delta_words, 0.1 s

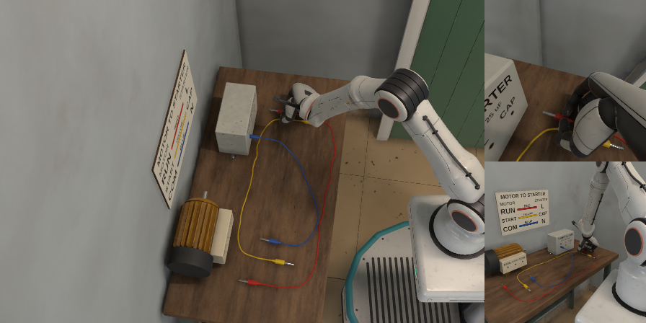R 27 1839 1112, -42 91 1, 26 11 96, 0, tips 25 51 155, 27 79 157, 9 64 89, -15 61 80, -32 59 72. Base. Camera 1848, -6 89 45, 100 6 0

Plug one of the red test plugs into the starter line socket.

R up 28 near 1 tipaway 3 tipleft 1t500506497i501493497m500500500r500500500l501500500 B500500500
